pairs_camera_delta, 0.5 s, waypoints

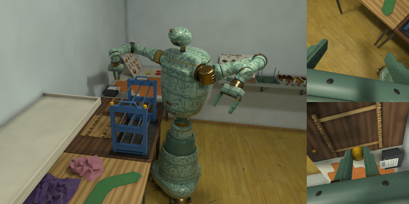R -292 -194 1871, 0 79 62, -99 -9 12, 21. L 355 28 1194, -52 85 2, -43 -28 86, 110. Base. Camera 1004, 2 -89 -46

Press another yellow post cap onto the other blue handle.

R: position x=+75 y=-31 z=-115 rotation rx=+1.1 ry=+19.3 rz=+8.4 grip=-21 | L: position x=+0 y=+0 z=-1 rotation rx=+0.0 ry=+0.0 rz=+0.0
